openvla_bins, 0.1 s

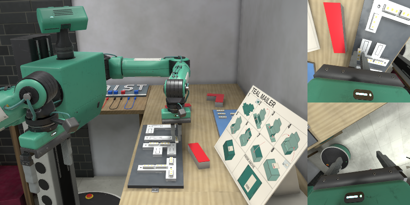R -243 168 701, 4 94 34, -35 33 -87, 110. L 91 142 1175, 5 94 34, -100 5 1, 11. Base. Camera 606, -4 -94 -34

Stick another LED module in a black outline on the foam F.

128 128 128 128 128 128 255 123 133 126 128 133 130 17 128 128 128
